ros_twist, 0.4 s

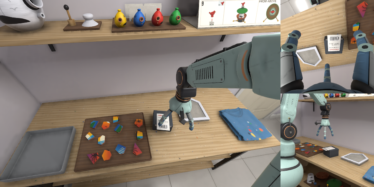R 350 -16 221, 0 -1 -100, 73 68 -1, 142, tips 0 -82 147, 71 41 147, -71 41 147. Base. Head -8 45. Camera 54 199 717, 70 -10 -71, -14 -99 0

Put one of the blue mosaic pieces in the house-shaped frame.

twist: {linear: {x: 0.047, y: 0.268, z: -0.036}, angular: {x: -0.02, y: 0.01, z: -0.76}}
gripper: {position: 0.142}
thumb: {thumb_x: 0.000, thumb_y: 0.000, thumb_z: 0.000}
index: {index_x: 0.000, index_y: 0.000, index_z: 0.000}
middle: {middle_x: 0.000, middle_y: 0.000, middle_z: 0.000}
cmd_vel: {linear: {x: 0.000, y: 0.000}, angular: {z: 0.000}}
head: {pan: 0.00, tilt: 0.00}
